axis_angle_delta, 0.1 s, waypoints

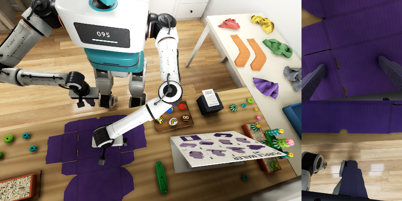R 296 -110 38, 0 0 -100, 9 -100 0, 0. L 515 37 15, 1 0 -100, 13 -99 0, 128. Base. Camera 589 163 819, -41 8 -91, -5 99 11

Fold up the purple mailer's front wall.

right position: 0.0 -0.1 0.0; rotation: -0.59 0.81 0.02 0.2
left position: -0.6 -0.8 -1.0; rotation: -0.02 0.17 -0.99 4.1; gripper: 12.8
base: 0.0 0.0 0.0
